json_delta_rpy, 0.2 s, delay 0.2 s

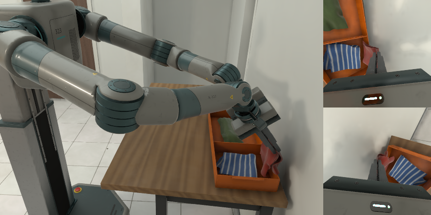R 884 -189 138, 60 17 -78, -79 -6 -61, 3. L 878 -110 140, 62 -7 -78, 79 7 61, 4. Base. Camera 615 -899 625, -12 88 -45, 99 14 -1

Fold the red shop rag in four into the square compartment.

{"right": {"grip": 0.00}, "left": {"grip": 0.00}}
